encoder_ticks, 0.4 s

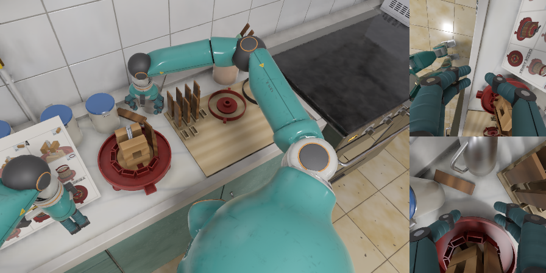R joints 104 56 -95 81 -87 74 7, 586 -231 131, 17 -11 -98, -76 -65 -6, 55, tips 0 -37 145, 12 34 147, -12 35 147. L joints 106 72 -78 118 -72 82 57, 399 166 222, 2 -9 -100, 98 -19 4, 22, tips 0 20 145, 12 -19 147, -12 -19 146. Torso joints 474. Base. Camera 26 197 924, 33 -48 -81, -77 -64 6
3230,2683,970,2975,1062,2886,2127,55,0,-37,145,12,34,147,-12,35,147,3260,2869,1158,3388,1233,2987,2699,22,0,20,145,12,-19,147,-12,-19,146,474,0,0,2048

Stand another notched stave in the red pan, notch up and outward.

3218,2656,1007,2880,1121,2932,1770,54,0,-36,145,12,34,146,-12,34,147,3260,2869,1158,3388,1233,2987,2699,22,0,20,145,12,-19,147,-12,-19,146,474,0,0,2048
